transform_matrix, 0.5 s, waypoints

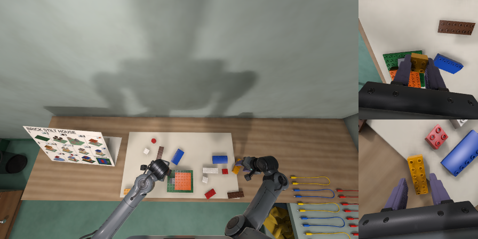R 273 -379 860, 1 19 -98, 58 80 16, 46. L 246 86 919, 0 0 -100, 95 -31 0, 31. Base. Head 0 68. Camera 217 0 1765, 37 0 -93, 0 -100 0
right matrix: -0.818 0.575 0.006 0.273 0.566 0.802 0.193 -0.379 0.106 0.161 -0.981 0.860; gripper: 0.046
left matrix: 0.307 0.952 0.004 0.246 0.952 -0.307 0.003 0.086 0.005 0.003 -1.000 0.919; gripper: 0.031
base: 0.000 0.000 0.000
head: -0.001 1.187

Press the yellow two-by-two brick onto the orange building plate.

right matrix: -0.818 0.576 0.006 0.273 0.566 0.802 0.194 -0.379 0.107 0.162 -0.981 0.860
left matrix: 0.070 0.998 0.000 0.200 0.998 -0.070 0.001 -0.029 0.001 0.000 -1.000 0.888; gripper: 0.000
head: 0.000 1.187
